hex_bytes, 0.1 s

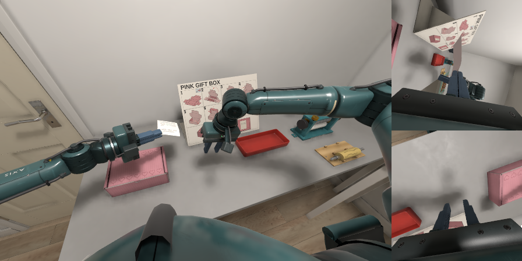R 57 402 331, -20 98 9, -96 -18 -21, 31. L -126 330 337, 81 14 57, 11 -99 8, 0. Base. Head -11 43. Camera 553, 0 68 73, 100 0 0

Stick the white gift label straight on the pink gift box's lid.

800800800800800800B8D800800800800800800FEE7CC8A481F800800
